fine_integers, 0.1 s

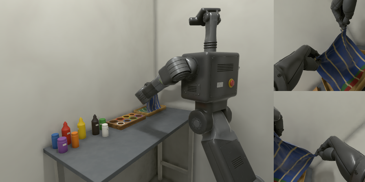R 681 -214 244, 47 16 -87, 82 28 50, 0, tips 12 53 121, 21 42 123, 1 52 127, -13 47 122, -28 49 110. L 626 -54 201, 49 -2 -87, -87 3 -49, 0, tips 15 -54 119, 21 -58 126, 3 -52 124, -13 -49 122, -27 -51 109. Base. Camera -572 827 448, 84 -53 -16, -54 -84 -3
68075,-21448,24450,16119,22558,6037,0,1175,5321,12074,2096,4244,12277,86,5176,12719,-1255,4683,12178,-2779,4911,10967,62608,-5358,20100,-19109,19724,-5183,0,1490,-5357,11872,2118,-5819,12620,303,-5222,12374,-1256,-4907,12173,-2736,-5135,10949,0,0,0

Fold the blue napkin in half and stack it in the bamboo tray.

69074,-21029,23694,16115,22531,6043,0,1883,7615,10747,1833,2969,11582,481,3878,12037,-1254,4750,12177,-2769,4952,10967,63507,-4836,19374,-19106,19716,-5183,0,1865,-6972,10925,1940,-3765,11763,410,-4614,12065,-1256,-4901,12173,-2728,-5131,10949,-3,8,1
